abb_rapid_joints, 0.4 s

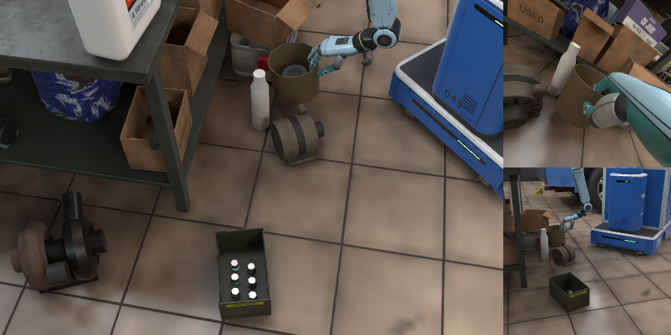R joints 56 57 66 72 -7 -65 4, 557 -376 182, 20 -12 -97, 59 -78 22, 0, tips 23 70 136, 25 82 150, 5 83 151, -15 91 146, -34 89 130. Camera 1464 654 1604, -29 -49 -82, -83 56 -4
MoveAbsJ [56.4,57.1,65.7,72.3,-7.2,-64.9,3.9], vmax, fine, tool0;
g_MoveTo 0.0;
Set_thumb [23.4,70.4,136.2];
Set_index [24.8,82.4,150.3];
Set_middle [5.1,83.5,151.0];
Set_ring [-14.5,91.4,145.9];
Set_little [-34.2,88.9,129.8];

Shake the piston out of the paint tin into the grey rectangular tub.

MoveAbsJ [56.1,54.2,67.6,75.3,-5.8,-67.5,3.8], vmax, fine, tool0;
Set_thumb [28.1,92.0,118.4];
Set_index [24.2,72.3,148.6];
Set_middle [5.1,75.4,149.2];
Set_ring [-15.2,81.7,144.1];
Set_little [-31.5,100.2,128.6];
